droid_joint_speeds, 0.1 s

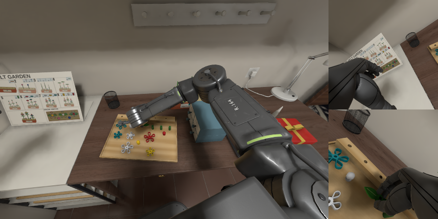R joints 92 18 -120 97 49 -73 115, 546 -56 64, 1 -1 -100, 94 -34 2, 11, tips 13 27 104, 20 50 105, 5 51 105, -9 34 53, -18 34 48. L joints 156 77 -134 119 88 -74 40, 459 337 352, 0 0 -100, -100 0 0, 81, tips 13 10 103, 18 -89 104, 3 -90 105, -11 -90 102, -24 -88 86. Torso joints 674. Base. Head -21 46. Camera 129 -27 595, 65 -25 -72, -35 -93 0

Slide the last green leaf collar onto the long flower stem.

[0.31, 0.53, -0.02, 0.27, -0.03, 0.11, -0.34, 1.00, 0.000, 0.000, 0.000, 0.000, 0.000, 0.000, 0.000, 0.000, 0.000, 0.000, 0.000, 0.000, 0.000, 0.000, 0.000, -0.01, 0.03, -0.05, 0.04, -0.06, 0.04, 0.03, 0.00, 0.000, 0.000, 0.000, 0.000, 0.000, 0.000, 0.000, 0.000, 0.000, 0.000, 0.000, 0.000, 0.000, 0.000, 0.000, 0.025, 0.000, 0.000, 0.00, 0.00, 0.00]
